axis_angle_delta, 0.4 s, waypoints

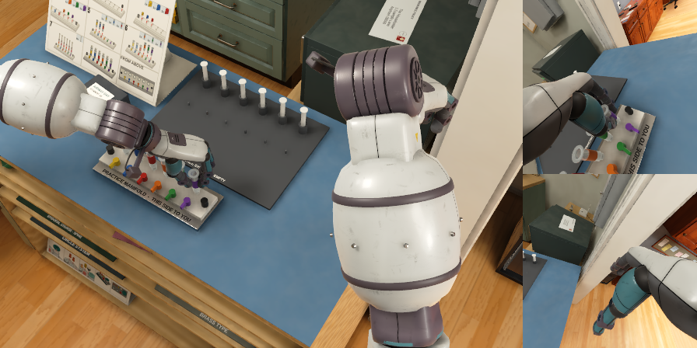R 791 -155 492, 0 0 -100, 100 0 0, 119, tips 21 -14 152, 30 130 154, 6 130 155. L 644 251 81, 2 -2 -100, -92 38 -3, 6, tips 22 -44 153, 33 -72 155, 9 -68 154. Base. Camera 285 -440 1189, 36 44 -82, 76 -65 -2

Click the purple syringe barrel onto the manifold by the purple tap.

right position: 0.1 0.1 0.0; thumb: 0.0 0.0 0.0; index: 0.0 0.0 0.0; middle: 0.0 0.0 0.0
left position: 0.0 0.0 0.5; rotation: 0.40 0.89 0.20 0.4; gripper: 0.0; thumb: 0.2 -2.0 -0.7; index: -0.2 1.0 -0.4; middle: -0.1 0.7 -0.4
base: 0.0 0.0 0.0
